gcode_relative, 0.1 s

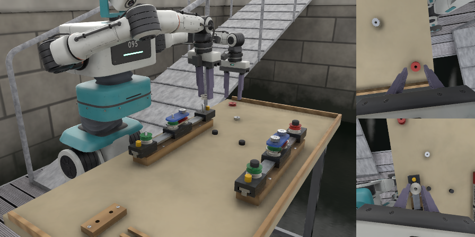R 343 180 131, 3 8 -100, 97 -26 0, 37. L 313 485 47, 0 0 -100, -100 1 0, 56. Base. Camera 930 -832 463, -54 77 -34, 82 58 -1

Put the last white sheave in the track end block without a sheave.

T1 G91 G1 X-0.9 Y-4.0 Z-2.4 A0.0 B0.0 C0.0 S26.8
T2 G91 G1 X0.3 Y-1.1 Z-13.1
